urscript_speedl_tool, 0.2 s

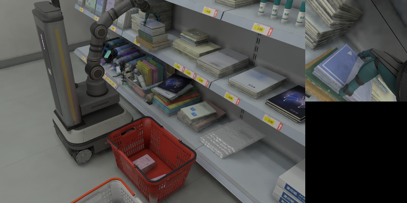R -7 616 1858, 4 100 2, 82 -5 58, 81, tips 14 -18 100, 18 95 101, 4 95 103. Base. Camera 1378, 0 56 83, 100 0 0

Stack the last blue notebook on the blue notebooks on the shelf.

speedl(in_tool([0.001, 0.003, 0.014, 0.00, 0.00, 0.00]), a=5)
rq_move(0)
set_thumb([0.000, -0.107, -0.020])
set_index([0.004, 0.073, -0.021])
set_middle([0.000, 0.039, -0.003])
set_base([0.000, 0.000, 0.00])
